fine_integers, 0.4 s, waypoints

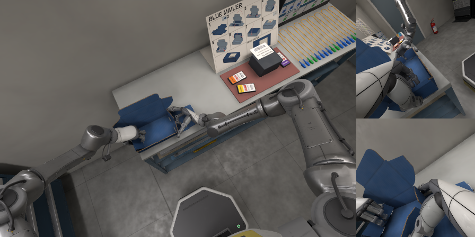R 607 -79 913, 6 96 -26, 99 -9 -10, 104, tips 7 -28 125, 26 126 129, 6 126 133, -11 34 91. L 601 113 917, 0 0 -100, 2 100 0, 32, tips 15 -28 134, 26 -76 136, 6 -77 135, -11 -43 71. Base. Camera 279 -17 1786, 35 -11 -93, -46 -88 -7
60678,-7915,91281,-15075,-12722,-10456,10370,654,-2813,12515,2634,12646,12876,586,12619,13308,-1145,3405,9117,60135,11278,91675,-292,-31399,8,3233,1480,-2782,13434,2560,-7619,13569,622,-7651,13521,-1071,-4302,7094,0,0,0

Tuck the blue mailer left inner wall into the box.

60775,-8005,91061,-15076,-12604,-10465,10370,659,-2707,12576,2624,12519,12945,583,12607,13310,-1057,3476,9137,60164,11239,91642,-304,-31396,10,0,1694,-5258,12715,2447,-6387,13260,618,-6554,13254,-1074,-4372,6690,-4,2,1
